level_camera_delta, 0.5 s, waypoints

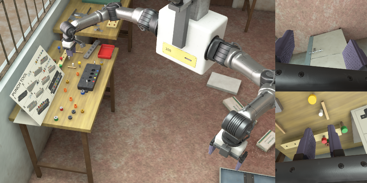R -385 1308 1682, 0 100 0, -33 0 -94, 27. L 332 991 694, 0 100 0, 78 0 -62, 94. Base. Camera 1428, 2 70 72, 100 -2 0

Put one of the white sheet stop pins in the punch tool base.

R501595501500500500500 L500500500 B500500500
